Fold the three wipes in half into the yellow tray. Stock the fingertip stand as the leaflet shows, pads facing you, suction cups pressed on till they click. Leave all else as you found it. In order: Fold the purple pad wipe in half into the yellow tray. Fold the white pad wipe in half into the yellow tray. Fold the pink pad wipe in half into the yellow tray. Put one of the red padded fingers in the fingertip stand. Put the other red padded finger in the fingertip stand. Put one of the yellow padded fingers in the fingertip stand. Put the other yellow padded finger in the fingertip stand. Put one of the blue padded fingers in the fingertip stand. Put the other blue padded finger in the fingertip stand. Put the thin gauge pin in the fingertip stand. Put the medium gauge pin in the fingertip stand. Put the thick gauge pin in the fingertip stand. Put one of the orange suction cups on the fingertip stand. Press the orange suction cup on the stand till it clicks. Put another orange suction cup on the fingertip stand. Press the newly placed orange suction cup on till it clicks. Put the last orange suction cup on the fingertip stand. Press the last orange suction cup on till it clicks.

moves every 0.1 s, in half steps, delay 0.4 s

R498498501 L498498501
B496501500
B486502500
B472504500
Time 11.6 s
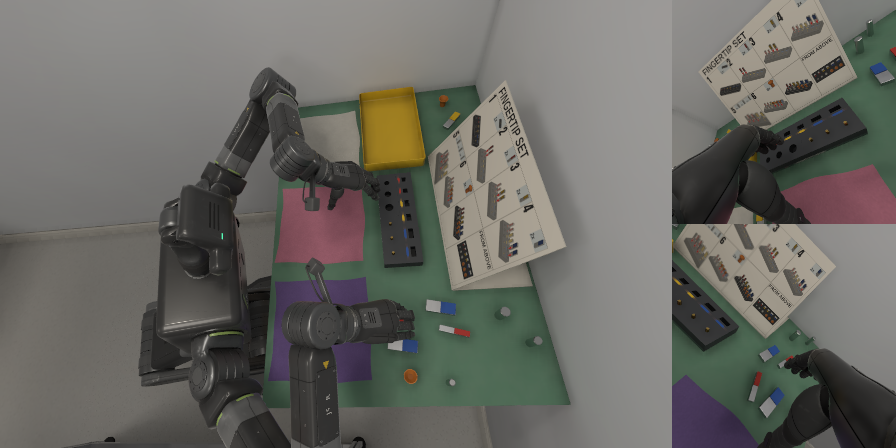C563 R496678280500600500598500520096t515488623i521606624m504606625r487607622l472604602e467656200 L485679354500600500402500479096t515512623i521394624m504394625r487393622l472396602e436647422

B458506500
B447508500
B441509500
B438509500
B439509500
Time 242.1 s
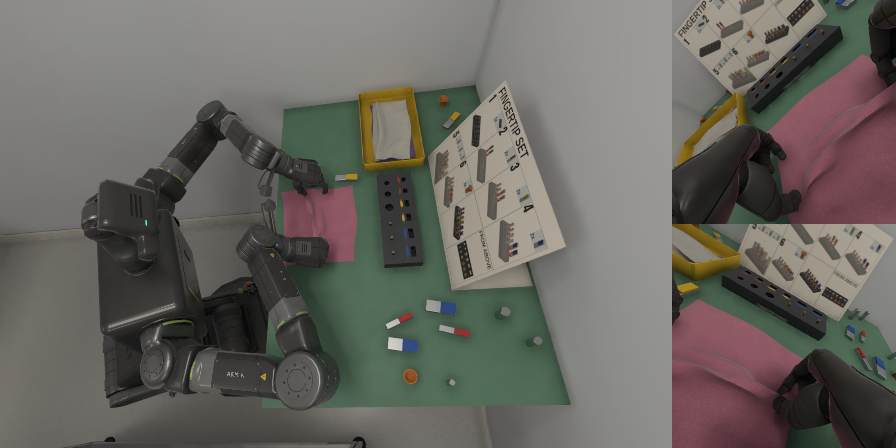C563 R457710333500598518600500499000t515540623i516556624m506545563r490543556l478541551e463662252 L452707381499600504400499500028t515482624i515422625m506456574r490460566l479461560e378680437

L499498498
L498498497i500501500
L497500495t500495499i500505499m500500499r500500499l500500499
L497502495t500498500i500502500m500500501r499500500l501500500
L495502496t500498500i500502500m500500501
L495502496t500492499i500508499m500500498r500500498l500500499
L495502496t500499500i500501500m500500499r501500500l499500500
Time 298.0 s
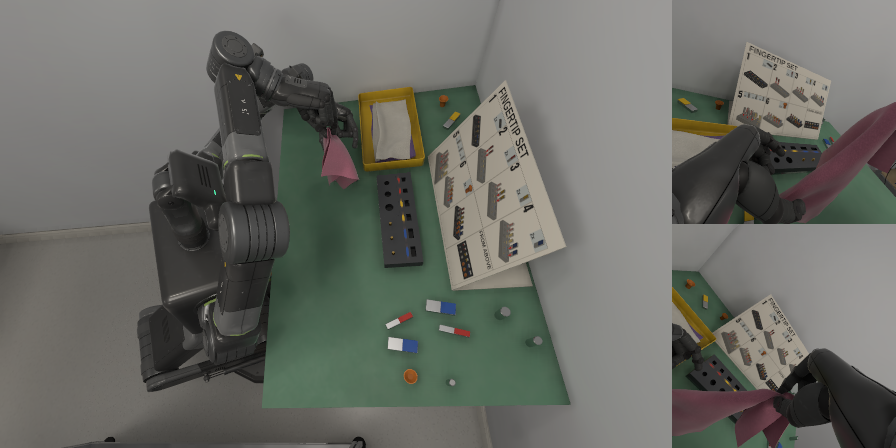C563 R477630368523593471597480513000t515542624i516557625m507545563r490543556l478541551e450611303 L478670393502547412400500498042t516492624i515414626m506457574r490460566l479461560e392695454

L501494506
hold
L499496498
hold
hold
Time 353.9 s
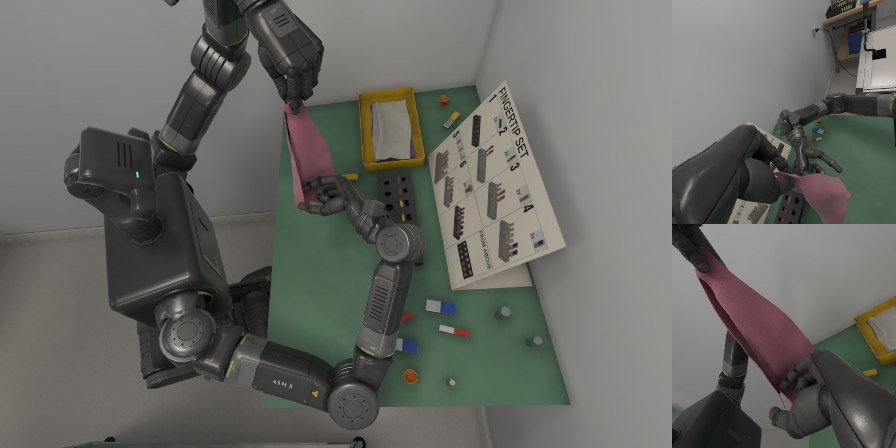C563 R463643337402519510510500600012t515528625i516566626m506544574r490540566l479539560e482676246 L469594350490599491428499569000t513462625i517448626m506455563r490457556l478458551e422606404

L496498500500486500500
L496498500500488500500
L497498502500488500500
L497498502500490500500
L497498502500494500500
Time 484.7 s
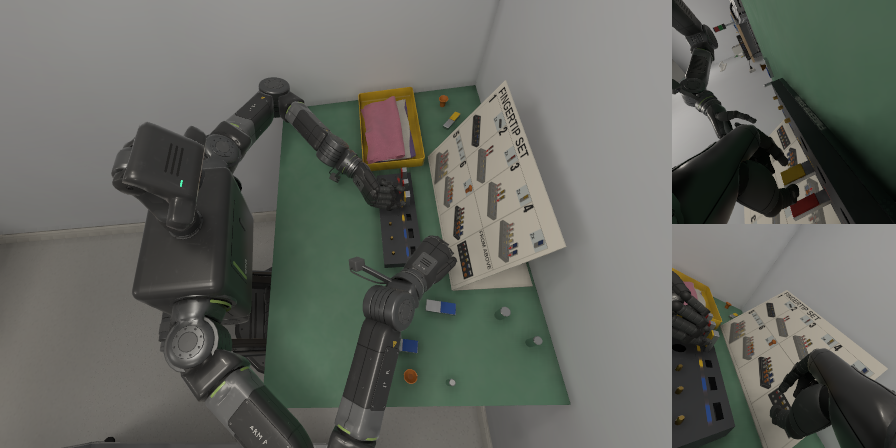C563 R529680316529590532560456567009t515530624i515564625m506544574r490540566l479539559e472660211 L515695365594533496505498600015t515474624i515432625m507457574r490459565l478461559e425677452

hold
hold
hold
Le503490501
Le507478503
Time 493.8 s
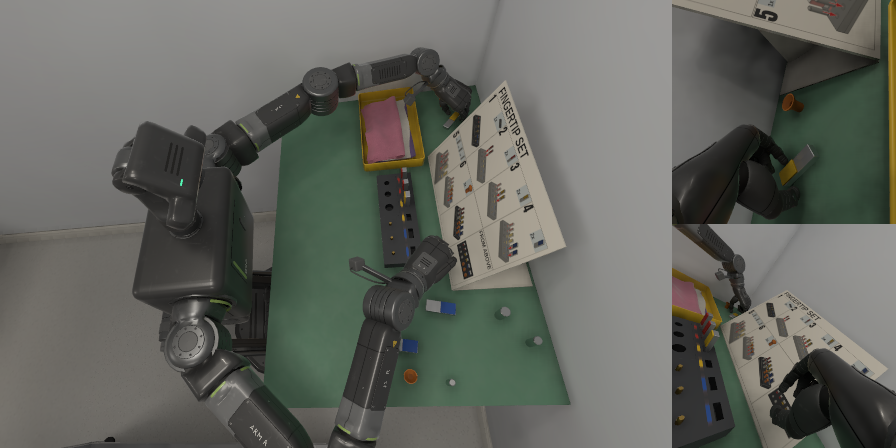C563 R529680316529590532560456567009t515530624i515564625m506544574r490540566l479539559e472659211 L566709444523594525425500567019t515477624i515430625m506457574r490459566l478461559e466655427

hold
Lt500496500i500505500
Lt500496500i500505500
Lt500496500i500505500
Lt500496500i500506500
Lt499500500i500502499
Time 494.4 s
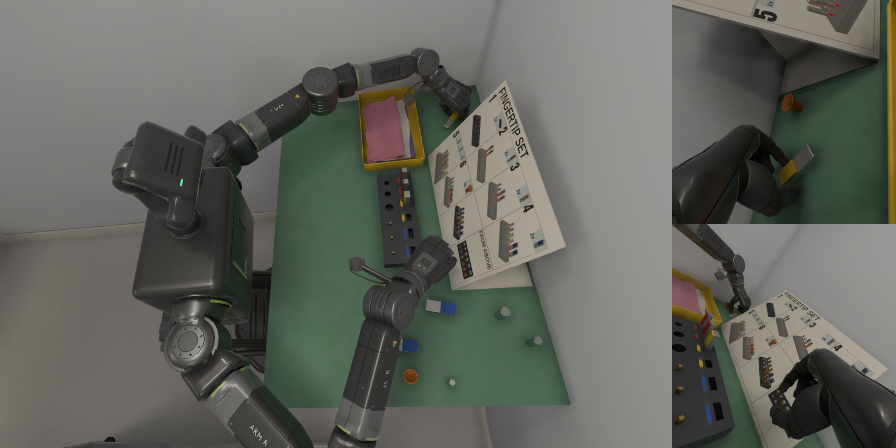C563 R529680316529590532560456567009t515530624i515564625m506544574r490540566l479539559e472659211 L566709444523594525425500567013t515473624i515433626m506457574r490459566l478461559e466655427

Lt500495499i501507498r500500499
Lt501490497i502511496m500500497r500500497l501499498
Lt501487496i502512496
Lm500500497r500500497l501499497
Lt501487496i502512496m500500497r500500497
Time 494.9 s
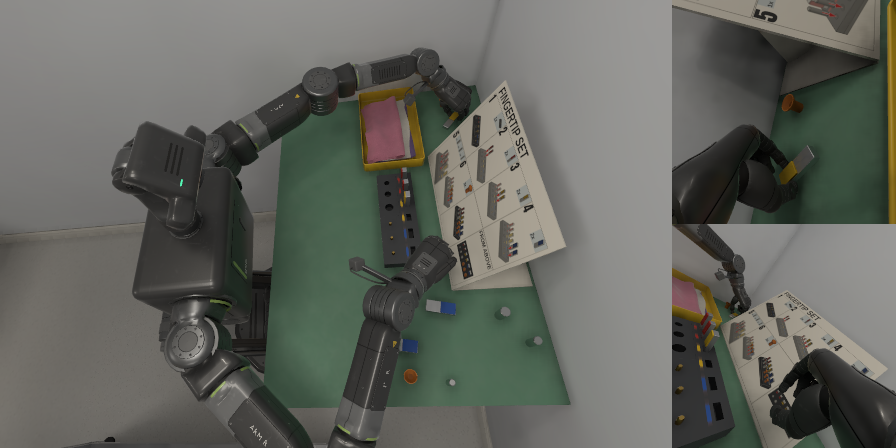C563 R529680316529590532560456567009t515530624i515564625m506544574r490540566l479539559e472659211 L566709444523594525425500567008t515470625i515438626m506457574r490459566l478461559e466655427

Lm500500497l500500498
Lm500500497r500500497l500500498
hold
Lm500500497r500499497l500499498
hold
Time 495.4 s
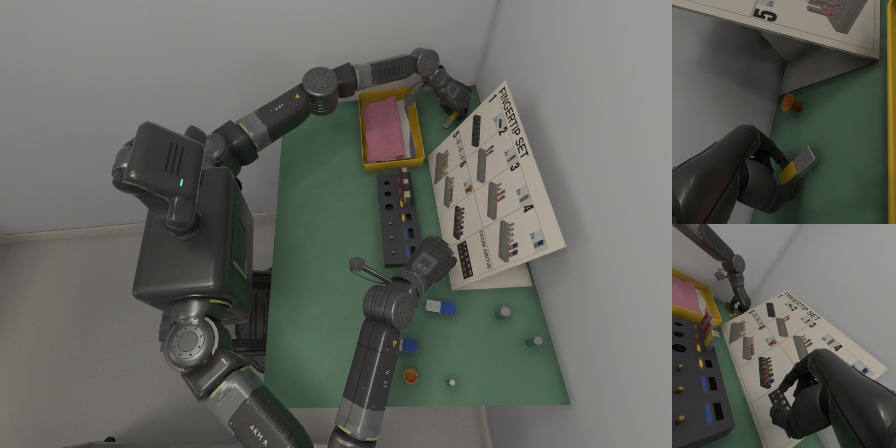C563 R529680316529590532560456567009t515530624i515564625m506544574r490540566l479539559e472659211 L566709444523594525425500567006t515469624i516439625m506456570r490459561l479460556e466655427

Lm500500497r500499498l500499498
hold
hold
Lm500499498r499499499l500499499
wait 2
L496480498
L493464497
L491446493e488464514
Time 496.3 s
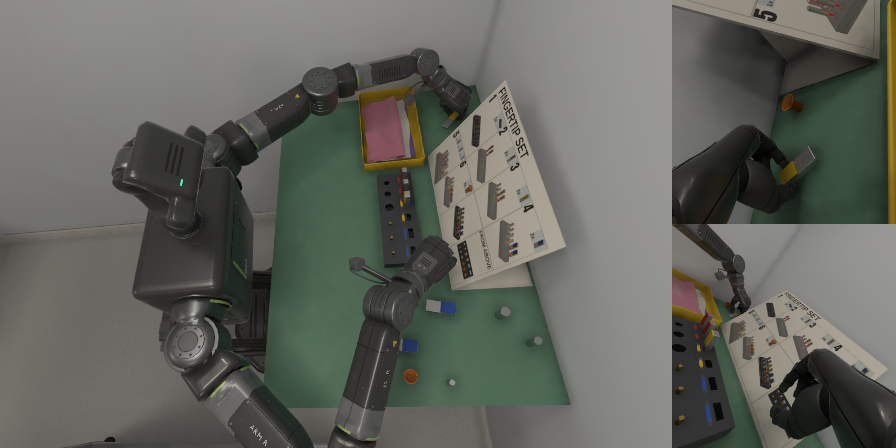C563 R529680316529590532560456567009t515530624i515564625m506544574r490540566l479539559e472659211 L566709444523594525425500567007t515469624i516439625m506456563r490458556l478458551e466655427

L486442492e483458519
L476440487500502500500
L462444479500506500500
L448452471500508500500t502487496
L441462468500510500500
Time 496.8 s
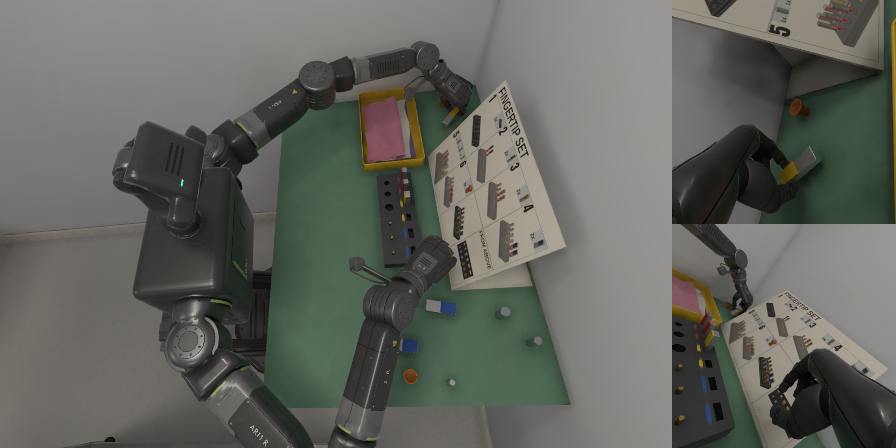C563 R529680316529590532560456567009t515530624i515564625m506544574r490540566l479539559e472660211 L565703444523594525426500567007t515469624i516439625m506455562r490458556l478458551e465652429

L439466464500510500500
L437470465500512500500
L436470463498512501500e448478533
L435474465498514501500
L434480463498514501500
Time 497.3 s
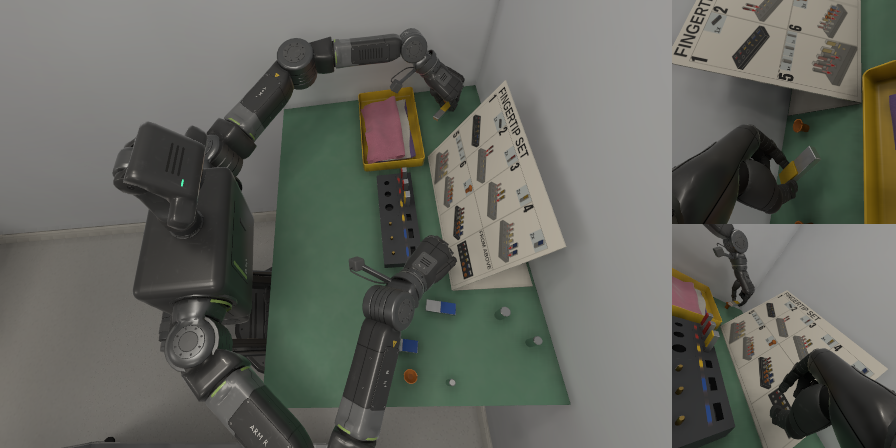C563 R529680316529590532560456567009t515530624i515564625m506544574r490540566l479539559e472660211 L555692438525594524429500571007t515469624i516439625m506455562r490458556l478458551e453642439

L433486466500514500500
L432488464500516500500
L433492466501516502500
L432494464499516503500e455500518
L434496463498516501500
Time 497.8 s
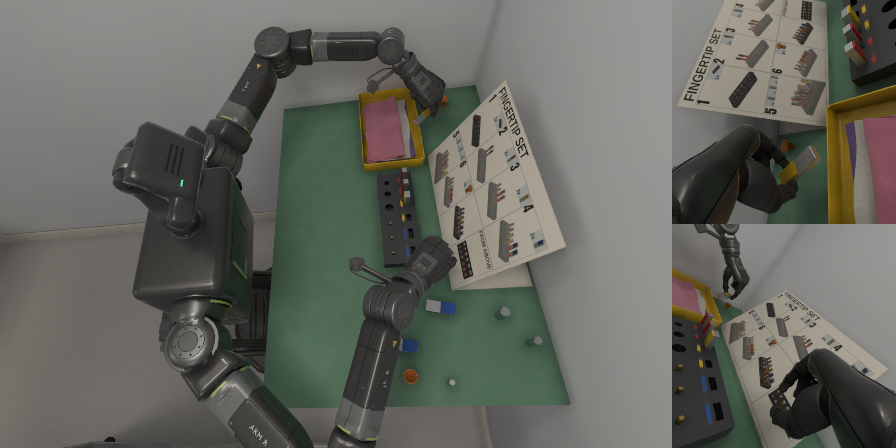C563 R529680316529590532560456567009t515530624i515564625m506544574r490540566l479539559e472660211 L540686430527594521437500578007t516469624i516439625m506455562r490458556l478458551e439638448

L432496464498518501500
L433496466500518500500
L433494466501516502500
L433496466501516502500
L434498463499516503500
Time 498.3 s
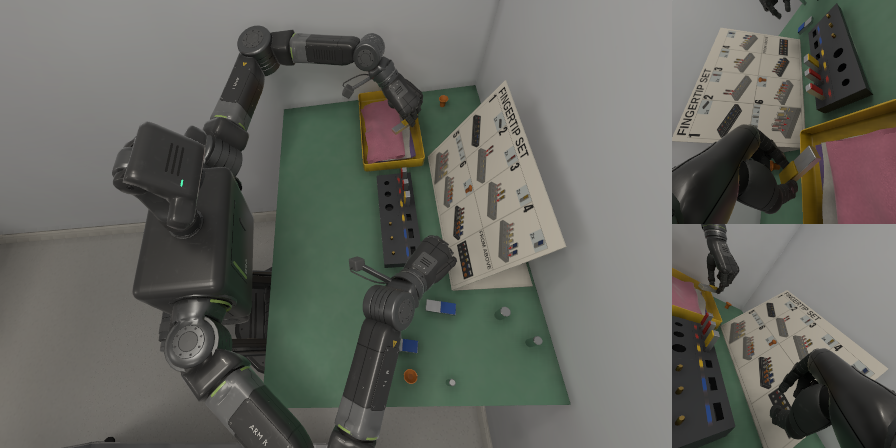C563 R529680316529590532560456567009t515530624i515564625m506544574r490540566l479539559e472660211 L524685421530594518448500585007t516469624i516439625m506455562r490457556l478458551e427639453

L435498462498518501500
L435500457498518501500
L438502455500518500500
L442506450500516500500
L447508446500518500500
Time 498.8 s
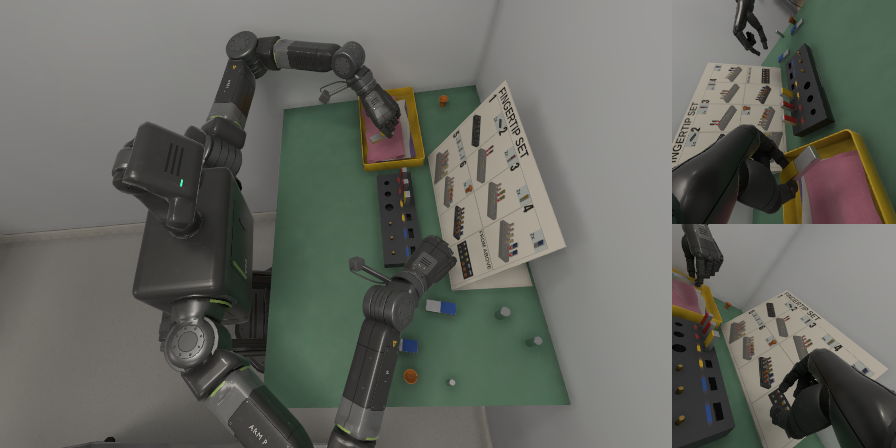C563 R529680316529590532560456567009t515530624i515564625m506544574r490540566l479539559e472660211 L509685413531594514460500592007t516469624i516439625m506455562r490457556l478458551e416643457

L452512443500518500500
L455512441500518500500
L457514440499516503500e501494497
L457514440499516503500e506490499
L457514440498518501500
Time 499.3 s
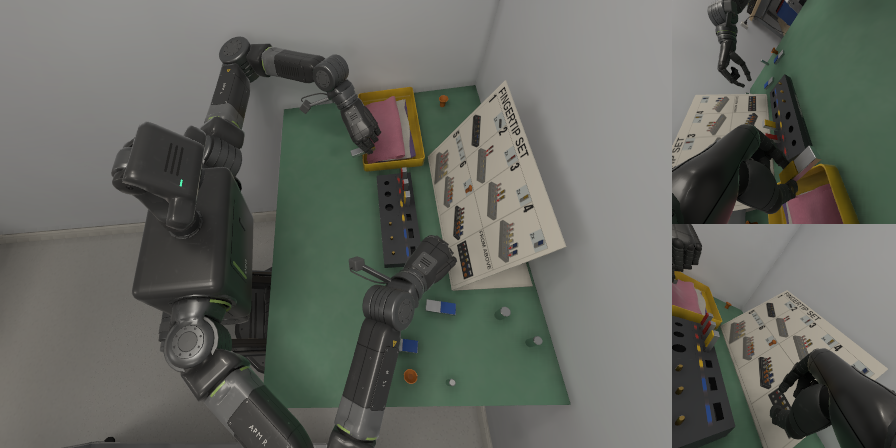C563 R529680316529590532560456567009t515530624i515564625m506544574r490540566l479539559e472660211 L495687401533594509474500597007t516469624i516439625m506455562r490457556l478458551e409647458

L457514440500518500500
L458514441500516500500
L461516442500516500500
L465520446500514500500
L471526452500512500500
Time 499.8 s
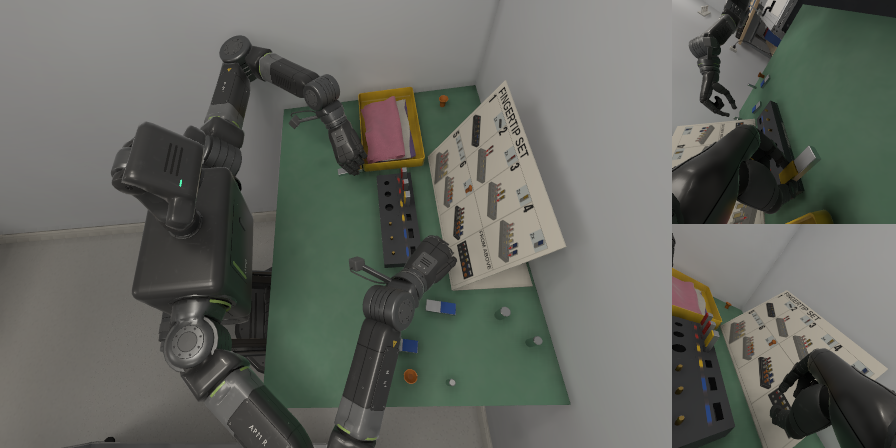C563 R529680316529590532560456567009t515530624i515564625m506544574r490540566l479539559e472660211 L485691386534594504489500599007t516469624i516439625m506455562r490457556l478458551e410646458

L479532461498508501500t503487496
L487536470
L492538479e521496492
L497536483
L497530488
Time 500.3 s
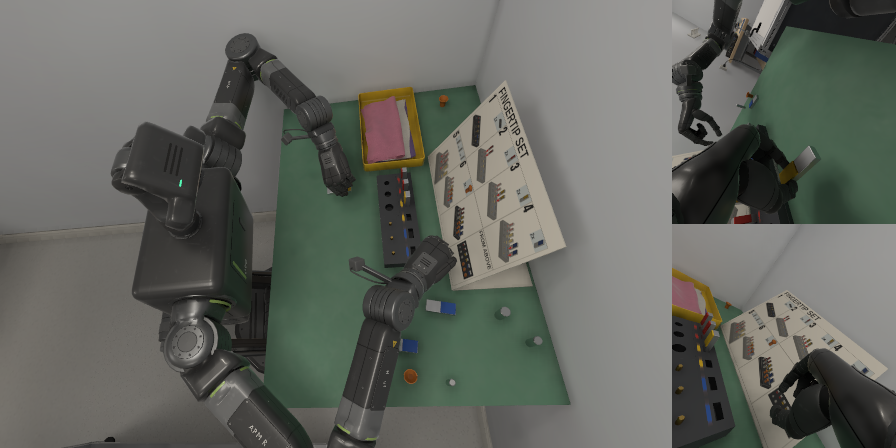C563 R529680316529590532560456567009t515530624i515564625m506544574r490540566l479539559e472660211 L477696374534594501500499600007t516469624i516439625m506455562r490457556l478458551e415645457

L497526488
L497520490
L498516492
Lt500487496
L499502498
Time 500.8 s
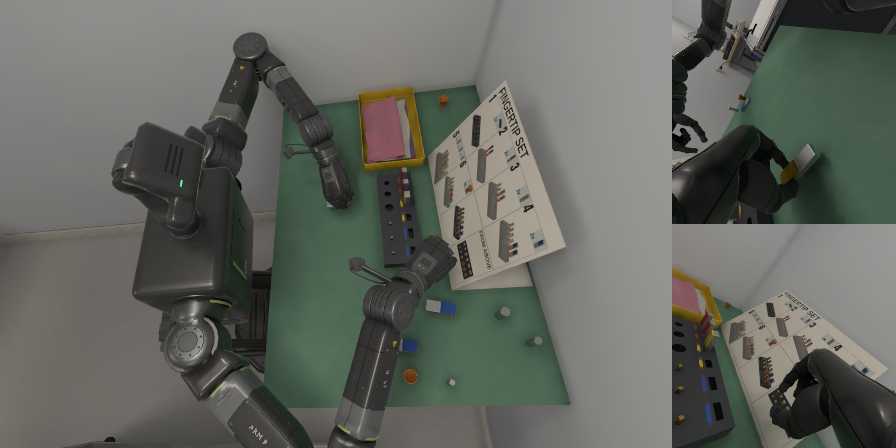C563 R529680316529590532560456567009t515530624i515564625m506544574r490540566l479539559e472660211 L476705369533594500501500600007t517469624i516439625m506455562r490457556l478458551e420644456

hold
hold
L497498499502502499500
hold
hold
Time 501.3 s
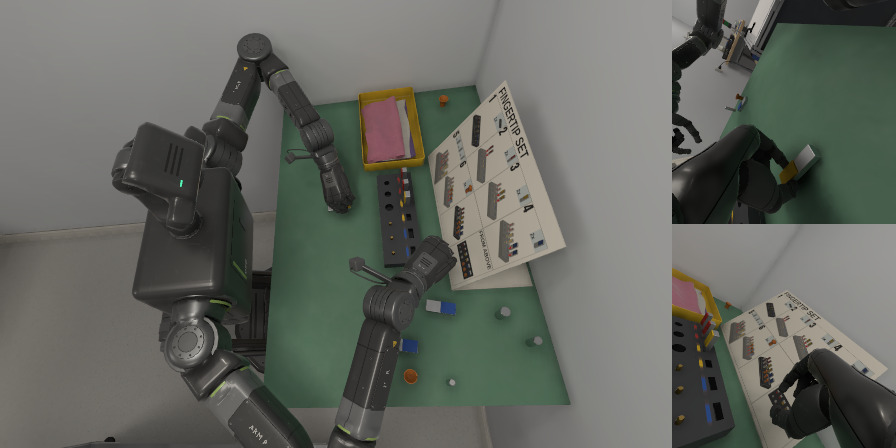C563 R529680316529590532560456567009t515530624i515564625m506544574r490540566l479539559e472660211 L476708368534594499501500600007t516469624i516439625m506455562r490457556l478458551e422645456

hold
L499500498
L499502498
L497504499
L497504499
hold
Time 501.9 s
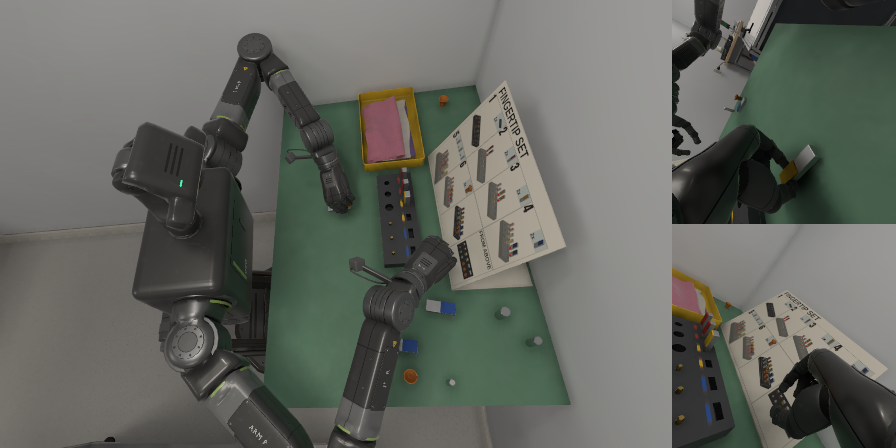C563 R529680316529590532560456567009t515530624i515564625m506544574r490540566l479539559e472660211 L476708368534594500502499600007t516469624i516439625m506455562r490457556l478458551e423645456

L497502499
L497498499
hold
hold
hold
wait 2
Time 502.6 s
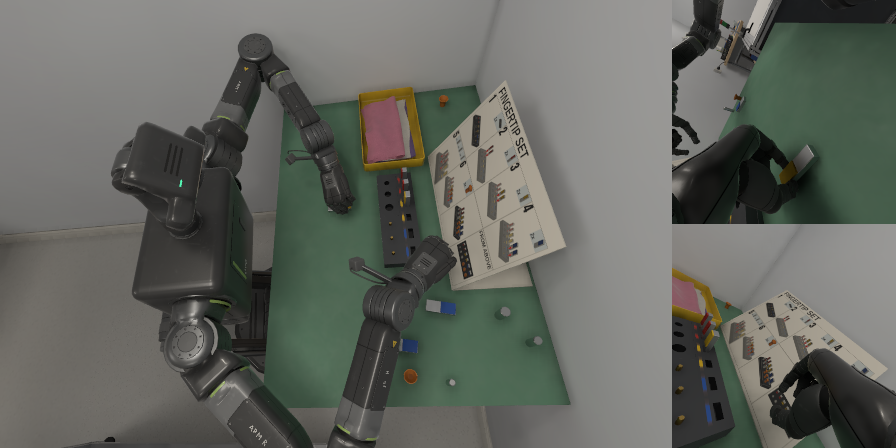C563 R529680316529590532560456567009t515530624i515564625m506544574r490540566l479539559e472660211 L476709368534594500502500600007t516469624i516439625m506455562r490457556l478458551e423645456

Lt500494498i500506498
Lt500501500i500501500
Li500499500
L500498500t500501500i500498500
Lt500502500i500498500
Lt500503500i500497500
Lt500505500i500492500m500501504r500500503l501502502
L497498499i500492500r500501504l500501503
Lt499503500i499496500m500500506r501503504l501502505
Lm500500506r500501505l500501504
Lm500500506r500501505
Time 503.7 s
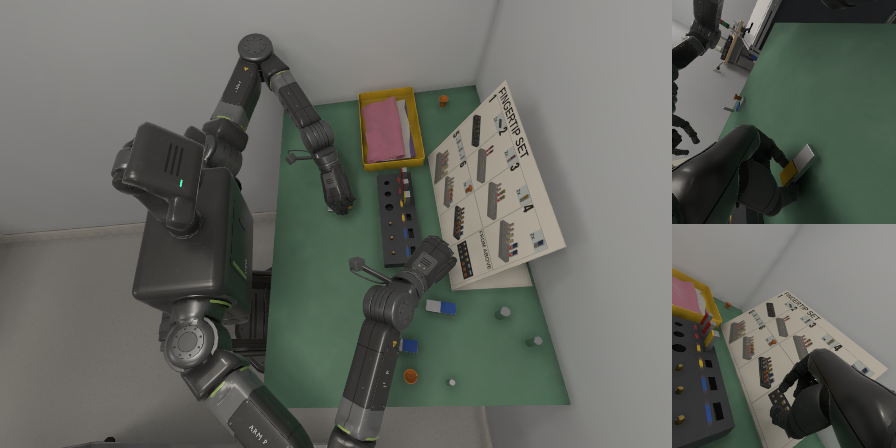C563 R529680316529590532560456567009t515530624i515564625m506544574r490540566l479539559e472660211 L477709368534594500502499600013t516473624i516435625m507455562r490458556l478458551e423645456

Lm500500502r500499503l500500502
Lm500500502r500500502
Lm500500502r500500502l501500502
L500498500499498503500
L500496500499498510500
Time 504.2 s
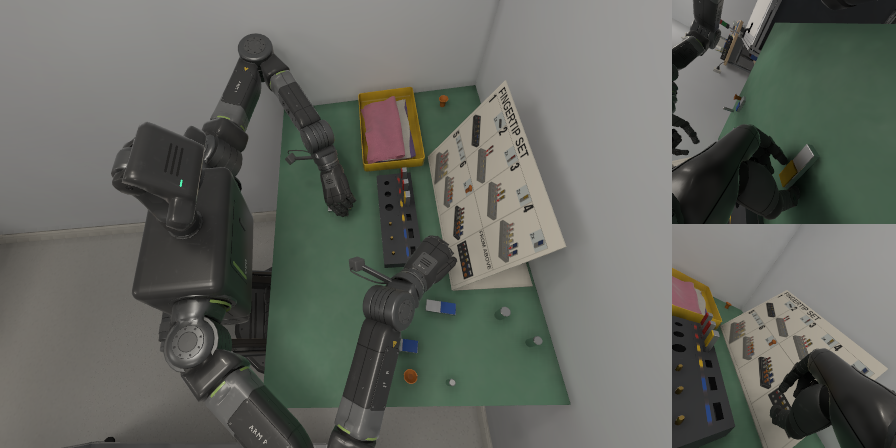C563 R529680316529590532560456567009t515530624i515564625m506544574r490540566l479539559e472660211 L476709368534594500502499600019t515477624i515429625m507456572r490460564l478460557e423645456

L502496499500498519500l500501501
L504494500501500525500
L504494500501500530500
L504494500501498532500
L504496500500498535500
L504496500499498533500
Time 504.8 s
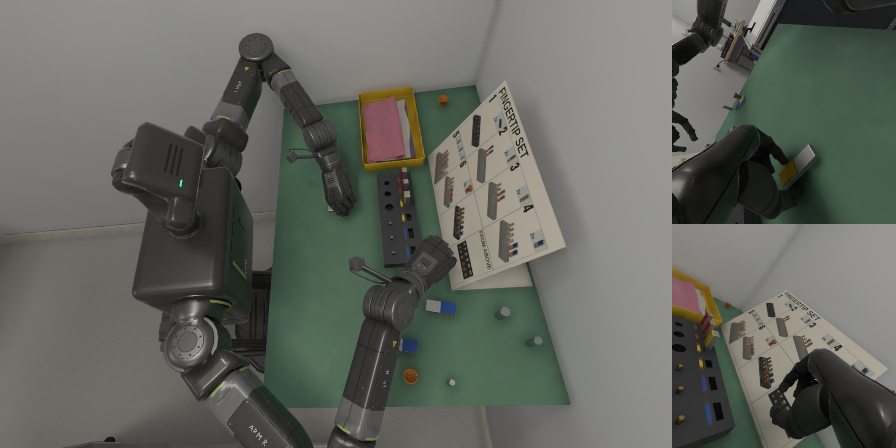C563 R529680316529590532560456567009t515530624i515564625m506544574r490540566l479539559e472660211 L476709368528596500501500600019t515477624i515429625m507456574r490460566l479461559e424644455

L504498500499498533500
L504498500500498531500e537490480
L504500500501498530500
L504500500501500525500
L503500501500500523500
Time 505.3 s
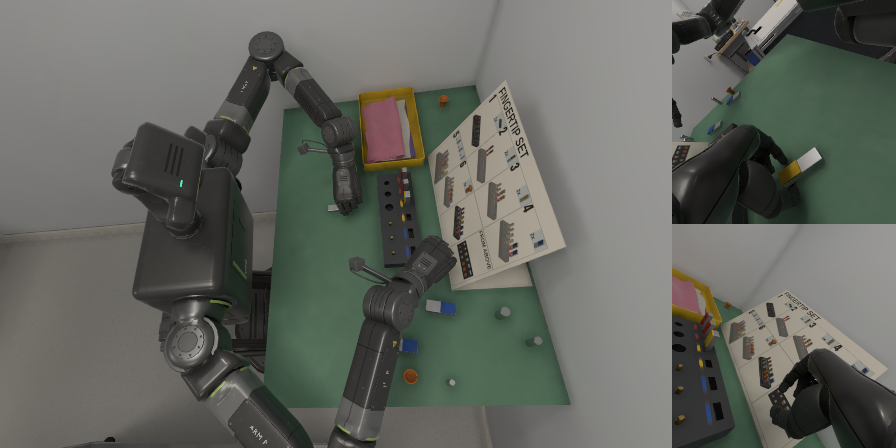C563 R529680316529590532560456567009t515530624i515564625m506544574r490540566l479539559e472660211 L477708368501600500500500600019t515477624i515429625m507456574r490460566l478461560e433643452

L503500501499498522500
L502500499500498519500
L502500499499498514500
L500500500500500512500
L500500500501500509500
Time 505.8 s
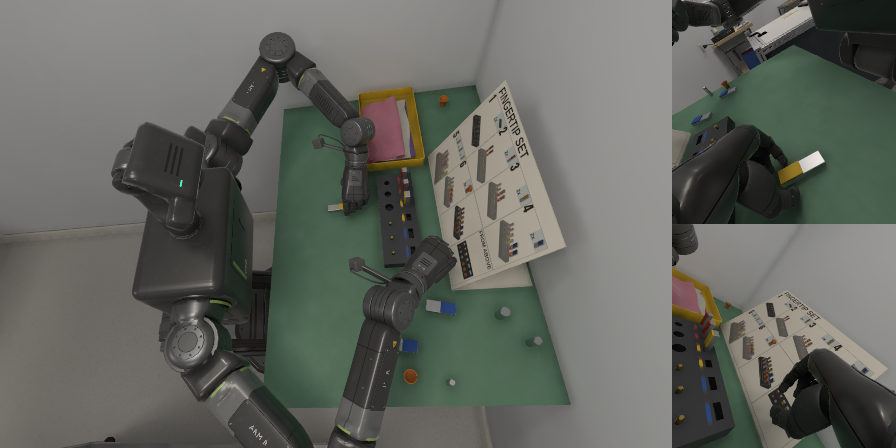C563 R529680316529590532560456567009t515530624i515564625m506544574r490540566l479539559e472660211 L477709368478598500499500600019t515477624i515429625m507456574r490460566l478461560e441642448

L498500501501500506500
L500498500500500504500
hold
hold
hold
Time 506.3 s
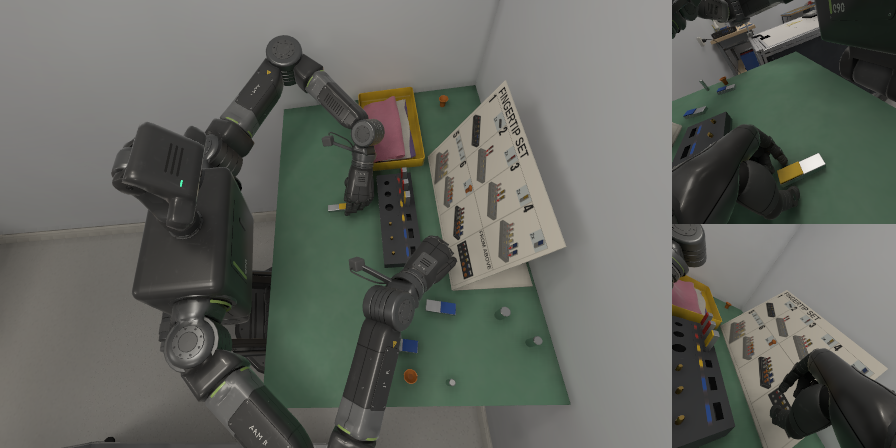C563 R529680316529590532560456567009t515530624i515564625m506544574r490540566l479539559e472660211 L477709368466594499498501600019t515477624i515429625m507456574r490460566l478461560e445643446

hold
hold
L498500501
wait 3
Lt500498500i500503500
Lt500496500i500505500
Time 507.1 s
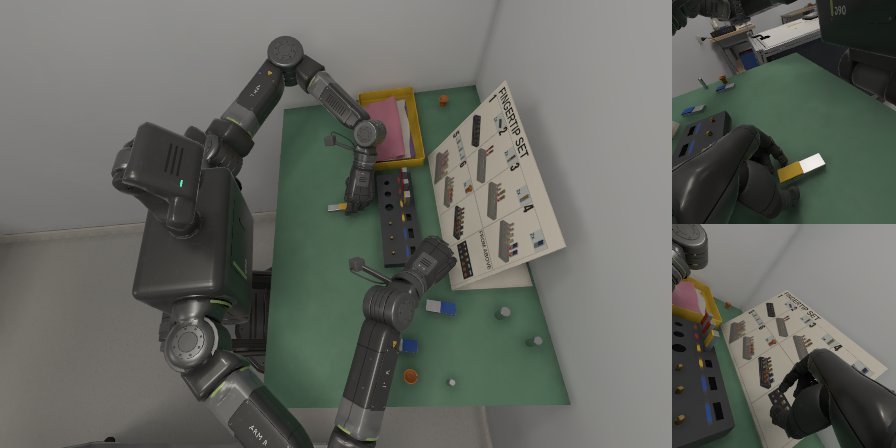C563 R529680316529590532560456567009t515530624i515564625m506544574r490540566l479539559e472660211 L478709369464593499498500600019t515477624i515429625m507456574r490460566l478461560e445643445

Lt500496500i500505500
Lt500496500i500506500
Lt500497500i500506500
Lt500497500i501506500
Lt500497500i501506500
Lt500499500i500503499
Lt500495499i501507498r500500499l500500499
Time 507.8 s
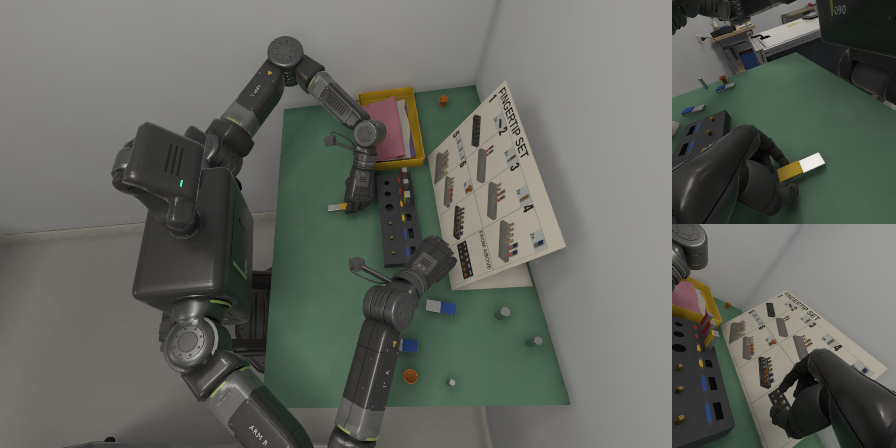C563 R529680316529590532560456567009t515530624i515564625m506544574r490540566l479539559e472660211 L478709369464593499498500600012t515472624i515435626m507456574r490460566l478461560e445643445

Lt501490497i502511496m500500497r500500497l501500497
Lt501487496i502513495
Li502512496m500500497r500500497l501499497
Lt501486496i502513496m500500497r500500497l501499497
Lm500500497r500500497
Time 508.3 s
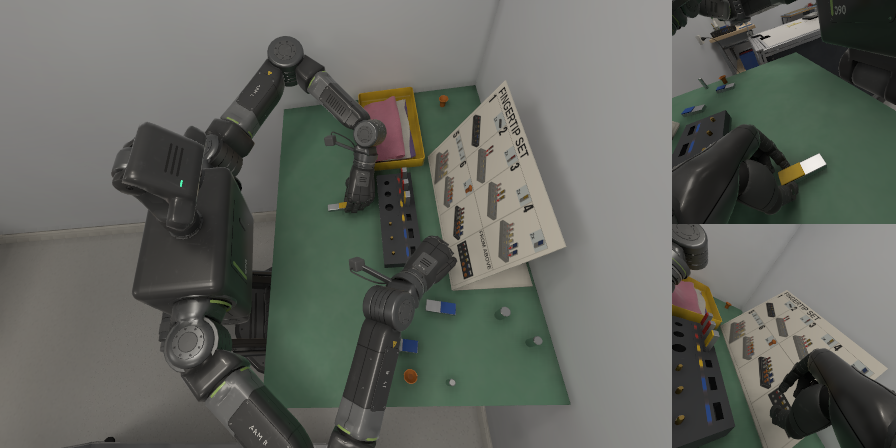C563 R529680316529590532560456567009t515530624i515564625m506544574r490540566l479539559e472660211 L478709369464593499498500600008t515471624i515439626m507456574r490460566l478461560e445643445

Lt501487497m500500497r500500497l500500498
hold
Lm500500497r500499497l500500498
hold
Lm500500497l500499498
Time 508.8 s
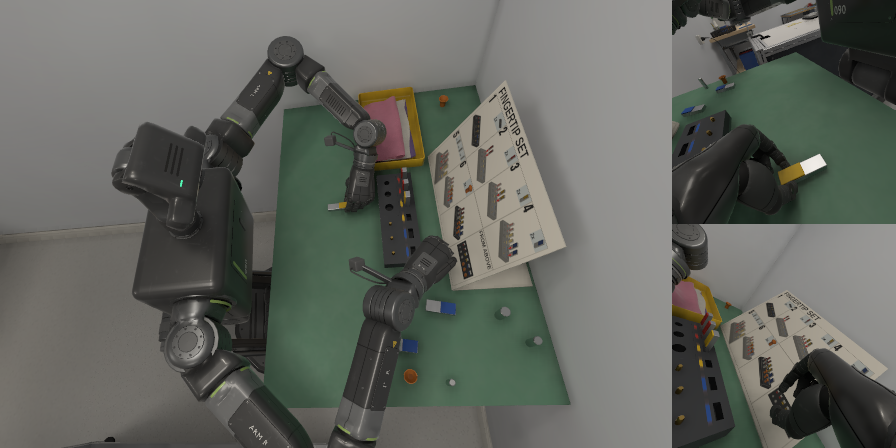C563 R529680316529590532560456567009t515530624i515564625m506544574r490540566l479539559e472660211 L478709369464593499498500600007t515470624i516440626m507456569r490460561l479460555e445643445

Lr499499498
hold
Lm500499499r500499499l500499499
hold
hold
L499484498
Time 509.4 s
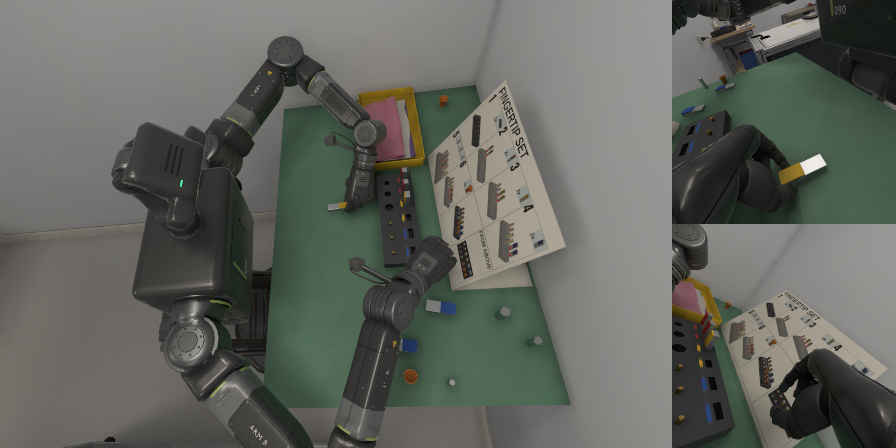C563 R529680316529590532560456567009t515530624i515564625m506544574r490540566l479539559e472660211 L478709369464593499498500600007t515470624i516440626m507456564r490458556l478459551e445643445

L499470498
L499456498501500497500
L499448498500500496500e491474501
L501444495500500488500
L507442491501500478500
L511448487500500469500
L512456486500500465500
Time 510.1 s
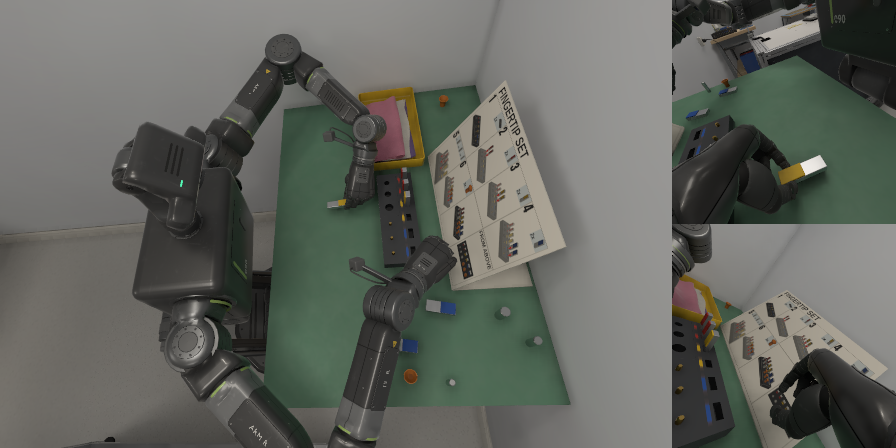C563 R529680316529590532560456567009t515530624i515564625m506544574r490540566l479539559e472660211 L478704368465594499498500600007t515470624i516440626m507455563r490458556l478458551e444642446

L511464484500500465500
L512470486502500464500
L512472486501500462500
L512472486499500463500e480484505
L512474486500500465500
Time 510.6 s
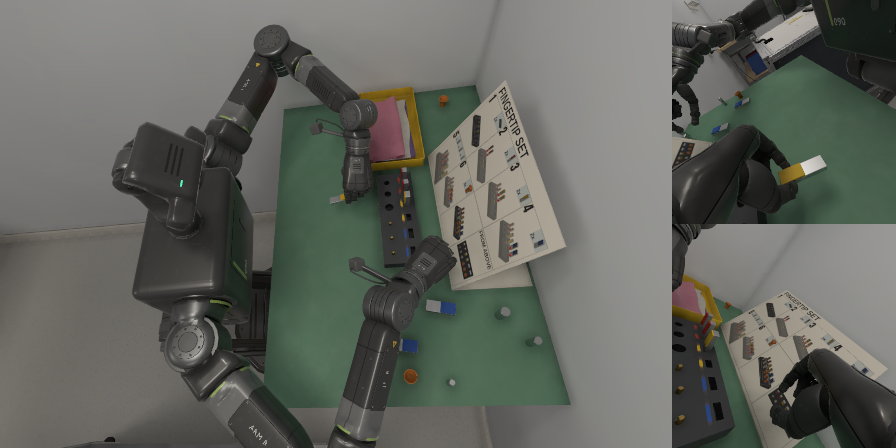C563 R529680316529590532560456567009t515530624i515564625m506544574r490540566l479539559e472660211 L481692366486599499498500600007t515470624i516440626m507455563r490458556l478458551e440636447

L512476486500500465500
L514480485502500464500
L517482485501500462500
L520486486501500462500t502487496r499499500
L521488488499500463500
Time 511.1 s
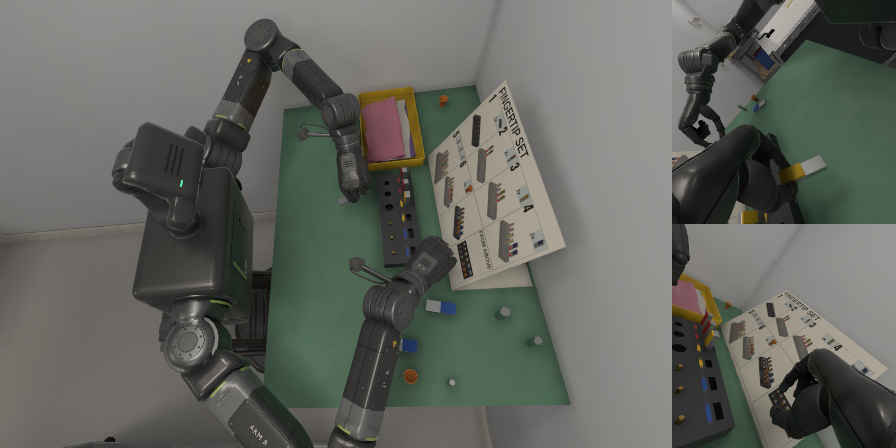C563 R529680316529590532560456567009t515530624i515564625m506544574r490540566l479539559e472660211 L486686363515599500498500600007t515470624i516440626m507455563r490458556l478458551e435632448

L522492487500500465500e496488498
L524496486502500464500
L526498485502500464500
L525502487502500464500
L527502486501500462500
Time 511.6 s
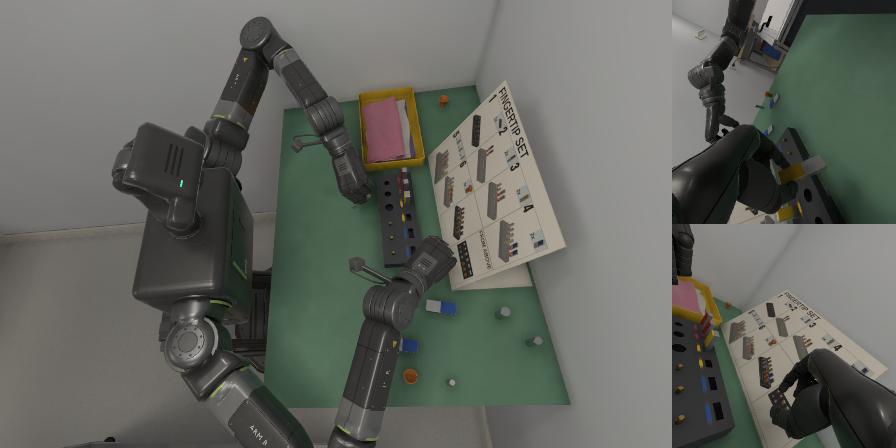C563 R529680316529590532560456567009t515530624i515564625m506544574r490540566l479539559e472660211 L492682360544590501498500600007t516470624i516440626m507455563r490457556l478458551e433631449

L528502488501502462500
L529502485499502463500
L530502487500500465500
L531504489501500467500
L532506490501500467500
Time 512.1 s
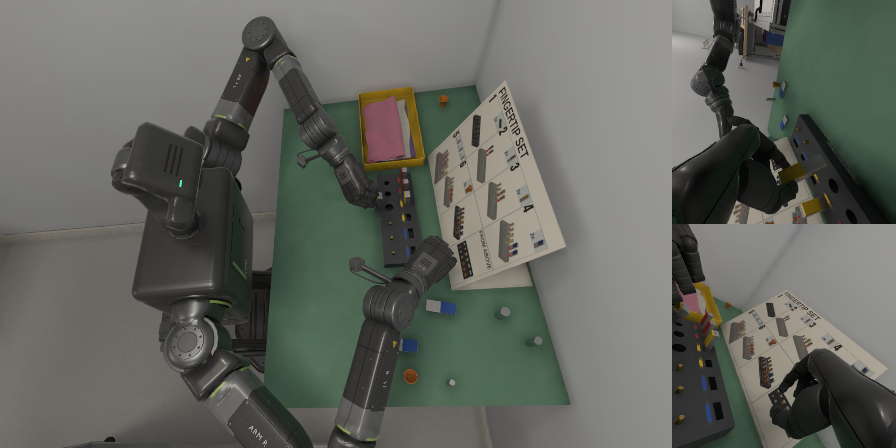C563 R529680316529590532560456567009t515530624i515564625m506544574r490540566l479539559e472660211 L499682356569573502498499600007t516470624i516440626m507455563r490457556l478458551e434631448

L533510492500500469500
L534512494501500474500
L532512495500500481500
L530514496501500486500
L526512496500500488500
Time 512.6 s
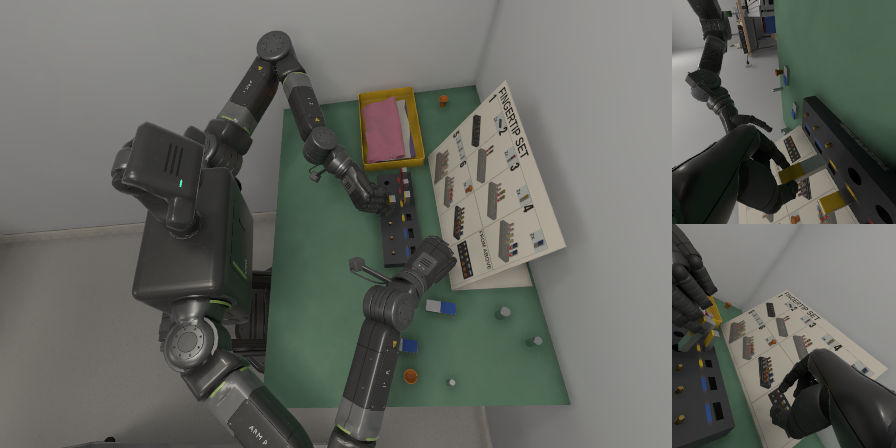C563 R529680316529590532560456567009t515530624i515564625m506544574r490540566l479539559e472660211 L508683354586551502498499600007t516470624i516440626m507455563r490457556l478458551e440641448

L521512499501500490500
L516508500499500491500
L512506500
L506502499500502496500
hold
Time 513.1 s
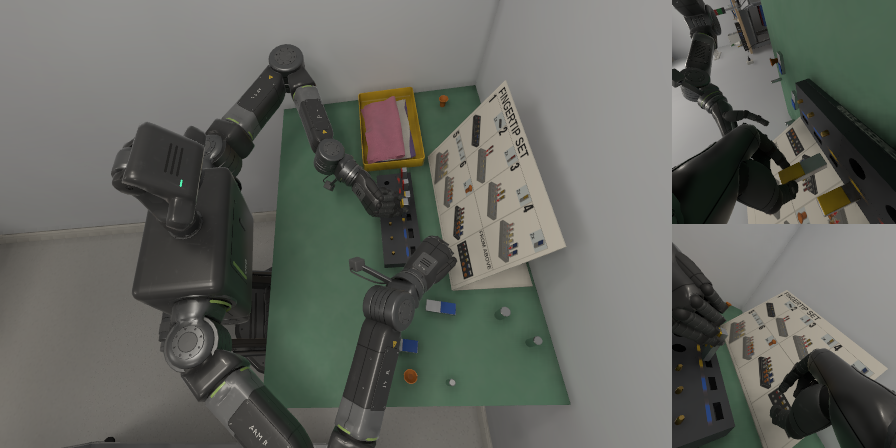C563 R529680316529590532560456567009t515530624i515564625m506544574r490540566l479539559e472660211 L516686353592539503498499600007t516470624i516440626m507455563r490457556l478458551e444650447

hold
hold
hold
L500502500503502501500
L500504500503504501500
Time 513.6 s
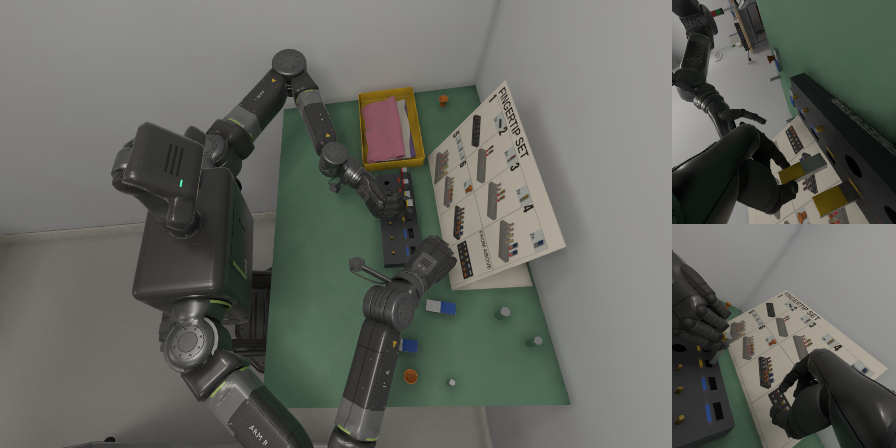C563 R529680316529590532560456567009t515530624i515564625m506544574r490540566l479539559e472660211 L518687353594535502498499600007t516470624i516440626m507455563r490457556l478458551e445653447

L498504501503504498500
L496504500502504499500
L497504499502504499500
L498502501503504501500
L498502501
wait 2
